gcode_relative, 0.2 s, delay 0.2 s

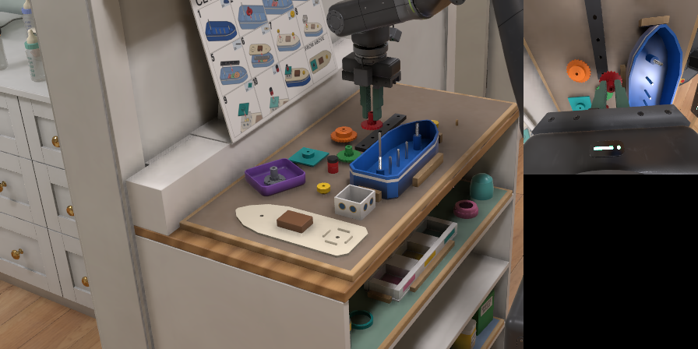R 536 -259 103, 0 0 -100, -99 14 0, 14. Base. Camera -49 1303 857, 43 -77 -47, -89 -44 -8

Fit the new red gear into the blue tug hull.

G91 G1 X-26.1 Y36.2 Z1.0 A-0.1 B-0.1 C0.0 S0.0
